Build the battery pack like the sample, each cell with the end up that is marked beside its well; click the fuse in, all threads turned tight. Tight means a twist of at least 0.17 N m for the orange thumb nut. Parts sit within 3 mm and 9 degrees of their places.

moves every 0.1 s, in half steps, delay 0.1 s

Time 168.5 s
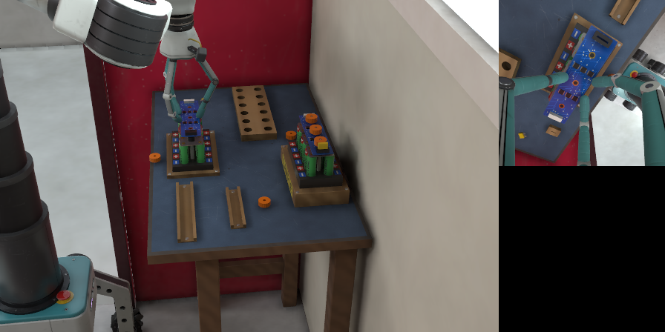C533 R462676569500600500401500490035t500470698i516514697m484514697e452590479

R498512501
R498512501
R498512501
R498512501
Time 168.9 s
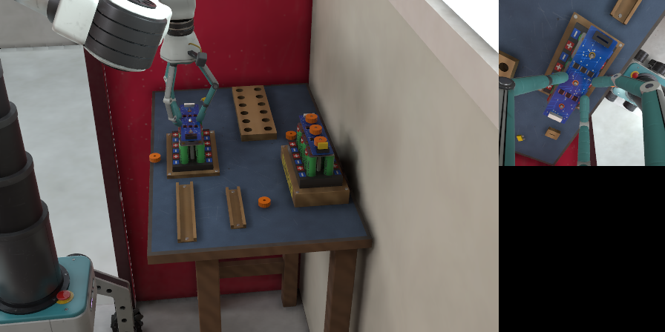C533 R462679569500600500401500490035t500470698i516514697m484514697e451591479

R498510501
hold
hold
hold
Rt500507499i500495500m501495499
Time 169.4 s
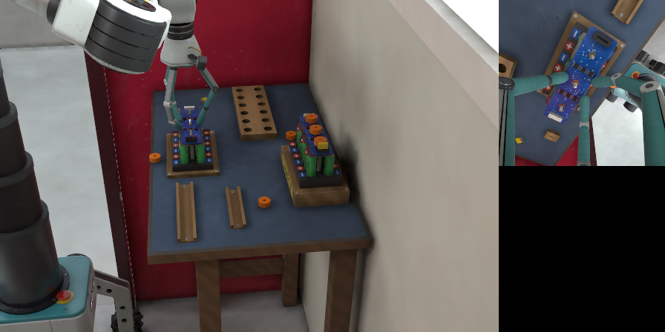C533 R461680569500600500401500490035t500470698i516514697m484514697e451592480

Rt500501500i506499501m494499501
Rt500495501i513503502m487503502
Rt500494501i514504502m485504502
Rt500493501i511505501m488505501
Ri504502501m496502501
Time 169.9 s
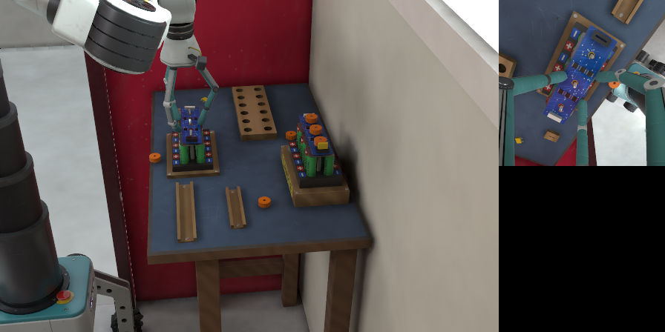C533 R461680569500600500401500490056t500465699i529517699m471517699e451592480

Rt500499500m499500500
hold
Rt500501500m501500500
hold
R498488501
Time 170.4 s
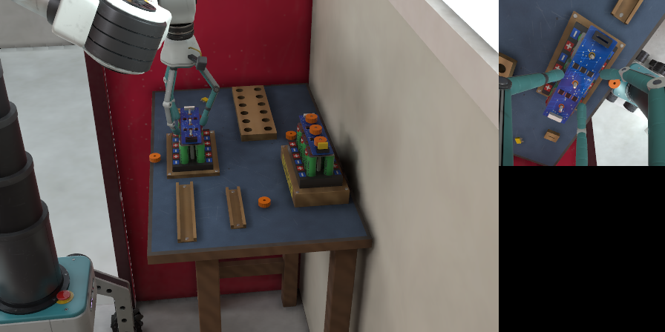C533 R461680569500600500401500490060t500464699i532518700m469518700e451592480

R498474501
R490460499501482498500
R474456495500458500500
R459466491500430500500
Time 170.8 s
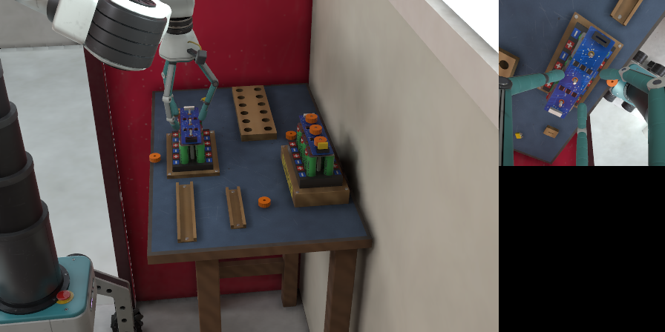C533 R460675569500600501402501481060t500464699i532518700m469518700e452589478

R445486487498410499500
R436512484498398499500
R434530482498392499500
R440554484500402500500
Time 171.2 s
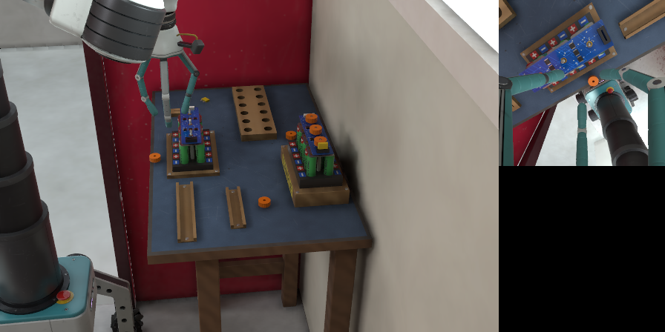C533 R450676566501600500428500431060t500464699i532518700m469518700e451587476

R452580487499418502500
R467588493499444502500
R482574497500470500500
R492548500
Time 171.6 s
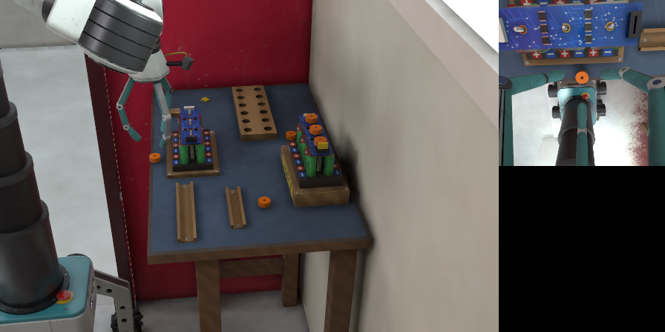C533 R444689564500600500460499408060t500464699i532518700m469518700e450592477

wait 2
R498500501500500500500
R498498501
hold
R499500502t500503500i497498500m503498500
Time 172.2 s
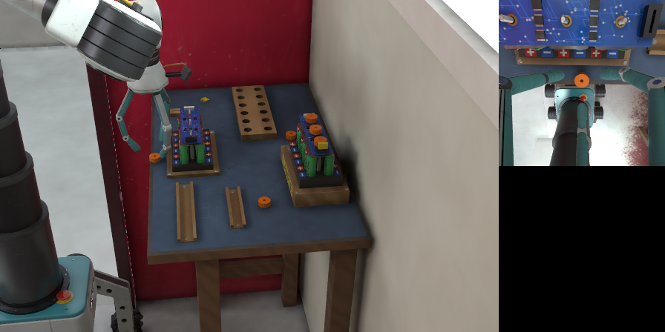C533 R444692564500600500461500408060t500464699i532518700m469518700e449594477

R499508502t500509500i492495500m508495500
R499520502t500512500i489494500m510494500
R499530502t500501500i498499500m502499500
R498534501t500505499i492496498m507496498
